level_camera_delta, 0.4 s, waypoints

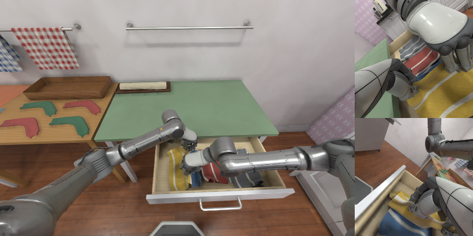R 55 652 264, -12 99 0, -99 -12 0, 0, tips 18 45 133, 25 61 136, 6 60 135, -11 54 132. L 54 651 395, -12 99 0, -99 -12 0, 0, tips 18 -46 133, 25 -61 135, 7 -60 135, -11 -57 131. Base. Head 0 46. Camera 1428, 0 72 70, 100 0 0

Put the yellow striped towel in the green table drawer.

R531524501500500497500t501516494i497488496m500493497r500501499 L531524501501500497500t501486494i498510496m499504498r500499500 B500500500
